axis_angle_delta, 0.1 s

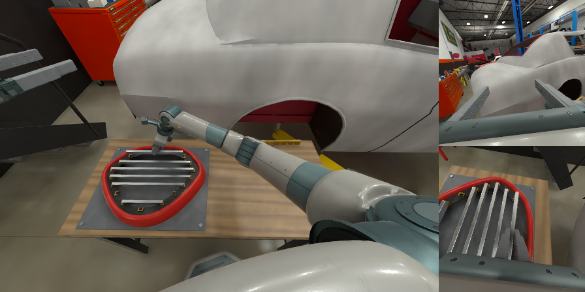R 696 132 90, 16 49 -86, 95 -31 0, 12. L 674 256 545, 73 -68 -7, -68 -73 -1, 128. Base. Camera 130 -21 731, 60 -19 -77, -30 -95 0

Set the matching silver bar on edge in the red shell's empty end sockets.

right position: 0.0 0.0 -0.2; gripper: 0.1
left position: 0.0 0.1 0.0
base: 0.0 0.0 0.0
